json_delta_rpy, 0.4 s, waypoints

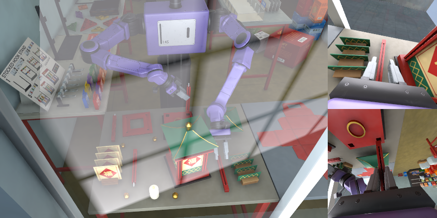R 427 24 167, 0 70 -71, -100 -1 -1, 17. L 726 151 60, 80 1 -60, 1 -100 0, 34. Base. Camera 1348 -94 971, -72 0 -69, 4 100 -4

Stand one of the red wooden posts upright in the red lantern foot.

{"right": {"position": {"x": -0.4, "y": 0.7, "z": -7.1}, "rotation": {"roll": 0.0, "pitch": 0.6, "yaw": 0.2}, "grip": 0.00}, "left": {"position": {"x": -0.2, "y": 0.2, "z": 0.3}}}
